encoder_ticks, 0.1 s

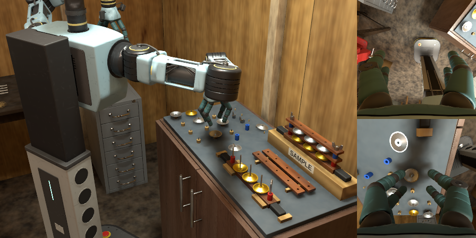R joints 87 91 -100 130 -98 81 70, 343 -342 119, 0 -1 -100, -86 50 0, 40, tips 19 -28 131, 19 29 131, -19 28 131, -19 -28 131. L joints 113 54 -85 121 -66 103 -19, 362 172 332, 0 0 -100, 0 -100 0, 112, tips 19 66 131, 19 -66 131, -19 -66 131, -19 66 131. Torso joints 712. Base. Camera -776 -1010 831, 70 53 -48, 59 -81 -2
3043,3080,912,3527,929,2970,2847,40,19,-28,131,19,29,131,-19,28,131,-19,-28,131,3331,2662,1086,3428,1300,3220,1829,112,19,66,131,19,-66,131,-19,-66,131,-19,66,131,712,0,0,2048

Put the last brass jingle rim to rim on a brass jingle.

3032,2895,922,3463,932,2962,2968,40,19,-28,131,19,29,131,-19,28,131,-19,-28,131,3330,2663,1087,3428,1301,3220,1828,112,19,66,131,19,-66,131,-19,-66,131,-19,66,131,712,0,0,2048
